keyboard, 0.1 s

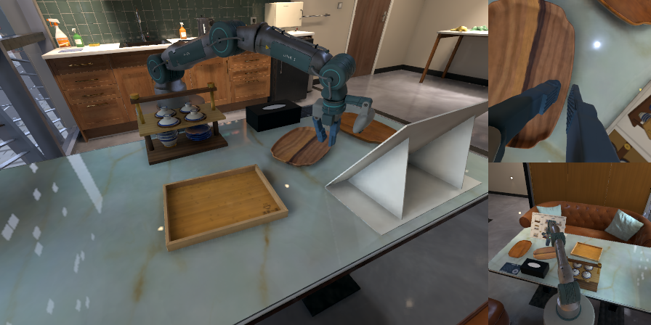R 287 387 685, 16 97 20, 77 0 -64, 17. Base. Camera 1187, -2 56 83, 100 3 0

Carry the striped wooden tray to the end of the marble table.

> f7 s2
